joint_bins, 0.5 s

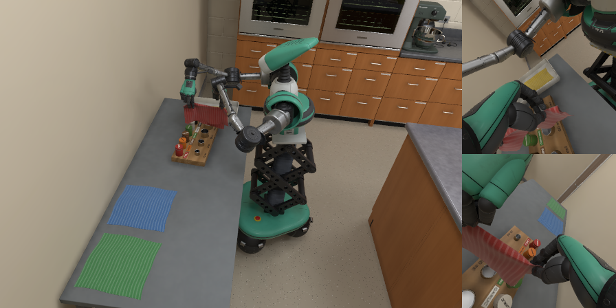R joints 88 -1 -48 63 80 -91 -33, 531 113 231, 0 0 -100, 1 100 0, 0, tips 14 38 125, 25 48 125, 6 51 126, -10 43 56, -22 42 51. L joints 91 61 -58 121 118 -81 -26, 367 112 246, 0 0 -100, 0 100 0, 0, tips 16 -41 123, 23 -56 125, 7 -55 124, -10 -43 56, -22 -42 51. Torso joints 229. Base. Camera 243 1697 1190, 3 -78 -62, -99 -9 7

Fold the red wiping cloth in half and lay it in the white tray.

128 129 128 129 128 128 128 1 128 128 128 128 128 128 128 128 128 128 128 128 128 128 128 128 127 128 128 127 128 129 0 128 128 128 128 128 128 128 128 128 128 128 128 128 128 128 128 128 128 128
